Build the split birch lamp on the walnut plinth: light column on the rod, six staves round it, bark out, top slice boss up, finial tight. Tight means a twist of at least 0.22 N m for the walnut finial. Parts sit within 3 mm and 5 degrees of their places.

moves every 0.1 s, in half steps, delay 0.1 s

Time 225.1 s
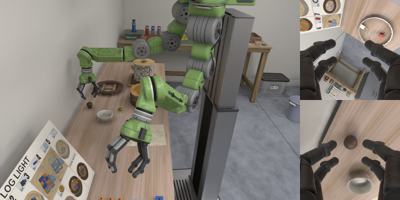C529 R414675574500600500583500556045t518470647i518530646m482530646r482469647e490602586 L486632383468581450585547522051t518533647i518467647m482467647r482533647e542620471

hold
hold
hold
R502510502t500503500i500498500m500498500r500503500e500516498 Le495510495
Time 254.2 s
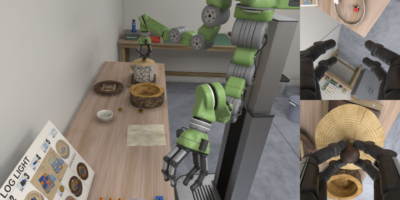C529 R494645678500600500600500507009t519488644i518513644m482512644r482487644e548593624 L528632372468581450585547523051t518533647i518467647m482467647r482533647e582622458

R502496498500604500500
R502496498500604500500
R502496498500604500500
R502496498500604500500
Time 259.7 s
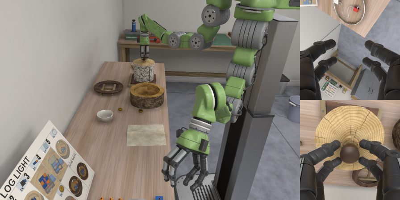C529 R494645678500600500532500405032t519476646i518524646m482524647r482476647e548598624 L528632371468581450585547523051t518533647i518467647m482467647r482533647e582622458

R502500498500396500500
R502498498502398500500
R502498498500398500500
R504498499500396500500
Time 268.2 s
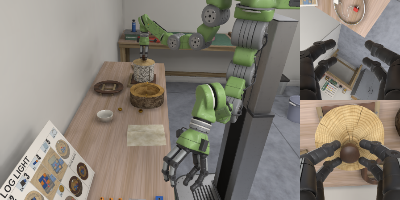C529 R494645677500600500513500401032t518476646i518525646m482524646r482476646e547601625 L528632371468581450585547523051t518533647i518467647m482467647r482533647e582622458

R502498500500398500500
R502498500500398502500
R502498500500396502500
R502498498500396500500
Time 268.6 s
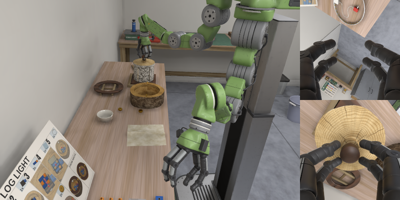C529 R494645678500600500578500438032t518476646i518525646m482524646r482476646e548598624 L528632371468581450585547523051t518533647i518467647m482467647r482533647e582622458

R502496498500398500500
R502498500500398500500
R504498499500396500500
R502498500500396502500
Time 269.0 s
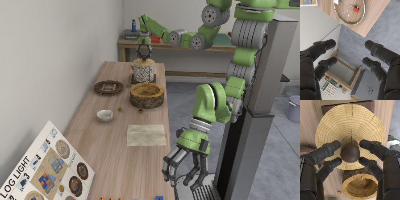C529 R494645677500600500599500510032t518476646i518525646m482524646r482476646e548594624 L528632371468581450585547523051t518533647i518467647m482467647r482533647e582622458

R502498500500396502500
R504498499500398500500
R504498499500404500500
R502498498500438500500
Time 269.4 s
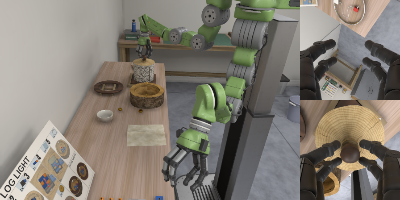C529 R494645677500600500565500576032t518476646i518525646m482524646r482476646e548590624 L528632371468581450585547523051t518533647i518467647m482467647r482533647e582622458

hold
Re500488498 Le500502500
hold
hold
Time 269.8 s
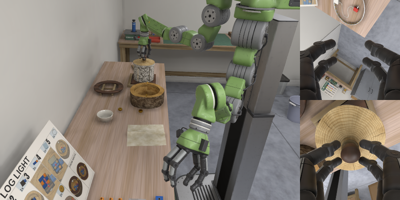C529 R494645677500600500550500587032t518476646i518525646m482524646r482476646e548588623 L528632371468581450585547522051t518533647i518467647m482467647r482533647e582622458

Rt500502500i500498500m500498500r500502500
Rt500508500i500492500m500492500r500508500
Rt500503500i500498500m500498500r500502500
Rt500508497i500488496m500487496r500512496
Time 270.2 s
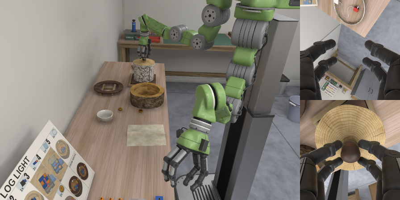C529 R494645677500600500550500587023t518482646i518520646m482520646r482480646e548589623 L528632371468581450585547523051t518533647i518467647m482467647r482533647e582622458

Rt500502500i500498500m500498500r500502500
Rt500503501i500497501m500497501r500503501
R502498500t500503499i500495498m500494498r500504499
Rt500515493i500477489m500477489r500522490
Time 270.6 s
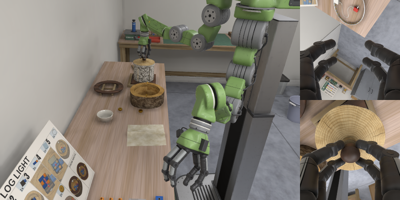C529 R494645677500600500550500587017t518484646i518517646m482516646r482484646e548588623 L528632371468581450585547523051t518533647i518467647m482467647r482533647e582622458

Rt500525486i500464479m500464478r500535479
Rt500526485i500463477m500463477r500535478
R502496498500506500500m500465478
R502496498500542500500i500465478
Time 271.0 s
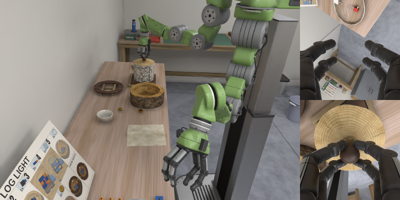C529 R494645678500600500550500586010t520488644i518513644m482512644r482487644e548589623 L528632372468581450585547522051t518533647i518467647m482467647r482533647e582622458

R502496498500582502500m500467479
R502496498502600502500
R502496498502604500500
R500496498500604500500
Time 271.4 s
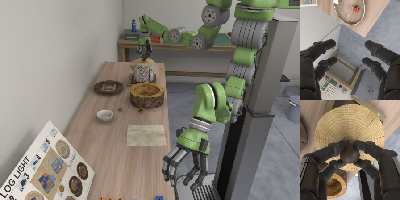C529 R494645677500600500594500535009t520488644i518513644m482511644r482488644e548592623 L528632372468581450585547523051t518533647i518467647m482467647r482533647e582622458

R502496500500604500500
R502496500500604500500
R502496500500604500500
R502494500500604500500
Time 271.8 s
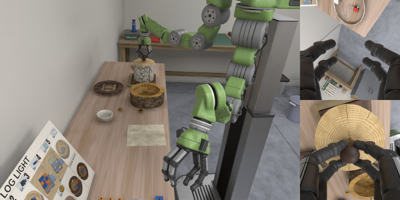C529 R494645677500600500591500459009t520488644i518513644m482511644r482488644e548596624 L528632371468581450585547523051t518533647i518467647m482467647r482533647e582622458

R502494500502602500500
R502494500502602500500
R502494500500604500500
R502494500500604500500
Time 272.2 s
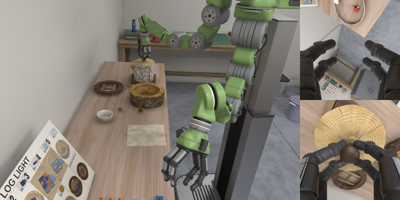C529 R494645677500600500537500407009t520488644i518513644m482511644r482488644e547599625 L528632372468581450585547523051t518533647i518467647m482467647r482533647e582622458

R502494500502604500500
R504494499502604500500
R504494497500604500500t498522487i501465477m501467478r501534479
R504494497500604500500i501465477m501467478r501534479
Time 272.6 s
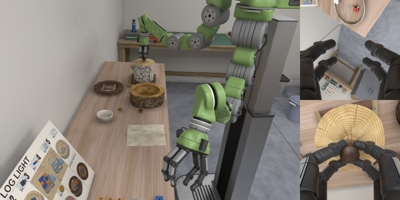C529 R494645678500600500462500408009t520488644i518513644m482511644r482487644e547603625 L527632372468581450585547523051t518533647i518467647m482467647r482533647e582622458

R504494497500604500500i501465478m501467479r501534480
R504494497500604500500i501465478m501467479r501534480
R504494497500602500500i501465478m501467479r501534480
R504494497500602500500t498523487i501465478m501467479r501534480
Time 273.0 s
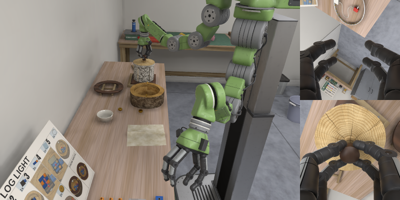C529 R494645678500600500408500460009t520488644i518513644m482512644r482487644e546605625 L527632372468581450585547522051t518533647i518467647m482467647r482533647e582622458

R504494497500604500500i501465478m502466479r502534480
R504494497500604500500i502465478m502467479r502534480
R504494497500604500500i502465477m502466478r502533480
R504494497500604502500i502465477m502466478r502533480
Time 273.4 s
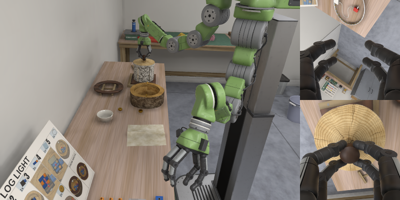C529 R494646678501600500406501535009t519488644i518513644m482512644r482488644e546607626 L528632372468581450585547522051t518533647i518467647m482467647r482533647e582622458

R502494498500604502500i502465477m502466478r502533480
R502494498500606500500i502466478m502466478r502533480
R502494498500600500500i502466478m502466478r502533480
R502494498500564500500i502466478m502466478r502532481
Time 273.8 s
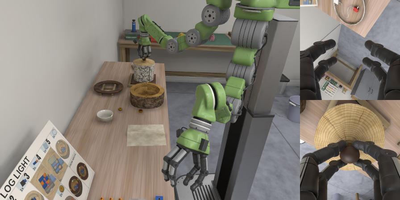C529 R494646678501600500455500589009t519487644i518512644m482512644r482488644e545609627 L528632372468581450585547522051t518533647i518467647m482467647r482533647e582622458

Ri502466478m502466478r502532481
Ri502467478m502466478r502532481
Rt498524486i502467478m502466478r502532481
R502494498500506502500t499519490i502474485m502473485r502525487
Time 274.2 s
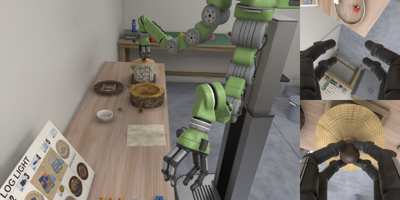C529 R494646678501600500463501593009t519487644i518512644m482512644r482488644e545609627 L528632372468581450585547522051t518533647i518467647m482467647r482533647e582622458

Rt500507497i501490496m501490496r501509496
Rt500499500i500501500m500500501r500499500
Rt500499500i500501500m500501500
Rt500499500i500502500m500501500r500499500
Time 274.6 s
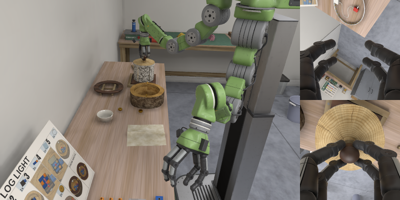C529 R494645678500600500464500593013t519485645i518513645m482514645r482487645e545609627 L528632372468581450585547522051t518533647i518467647m482467647r482533647e582622458

R501496496t500499499i500501499m500501499r500499499
R501496496t499495500i500505500m500506500r500493500
Rt499486501i500514501m500516501r500484501
Rt499480501i500523501m500524501r500476501
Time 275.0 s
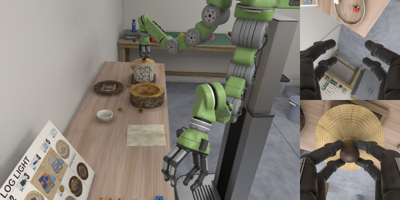C529 R494645678500600500465500594022t519480645i518518645m482518645r482482645e545609627 L528632372468581450585547522051t518533647i518467647m482467647r482533647e582622458

Rt500484501i500518501m500519501
Rm500510501r500490501
hold
hold
